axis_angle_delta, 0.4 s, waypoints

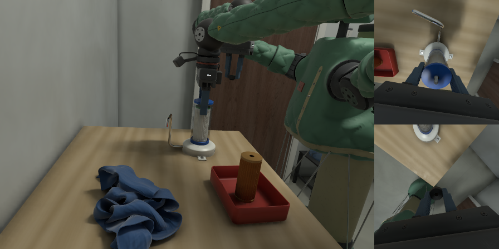R 517 158 226, 0 0 -100, 84 -55 0, 29. L 634 328 142, 0 0 -100, -1 -100 0, 59. Base. Camera 728 1070 339, -7 -94 -32, -100 4 8

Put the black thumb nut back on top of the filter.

right position: 0.0 0.0 0.0; gripper: 0.1
left position: 0.0 0.0 -0.2; rotation: -0.89 0.44 0.08 0.1; gripper: 8.1
base: 0.0 0.0 0.0
